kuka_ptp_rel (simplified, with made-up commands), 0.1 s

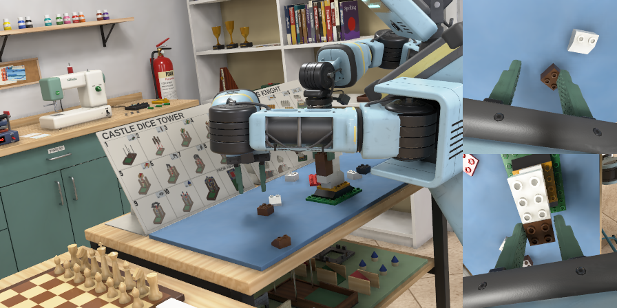R joints 140 7 -97 98 -73 84 0, 427 42 956, 1 -1 -100, -100 2 -1, 36. L joints 128 38 -97 94 95 -87 5, 551 196 897, 0 0 -100, -78 -63 0, 48. Torso joints 356. Base. Camera -439 1209 1328, 70 -68 -23, -71 -69 -12

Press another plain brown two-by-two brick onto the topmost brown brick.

R: GRIP(47.7)
L: PTP_REL {A1 0.01, A2 0.02, A3 0.00, A4 0.05, A5 0.00, A6 0.00, A7 0.03}
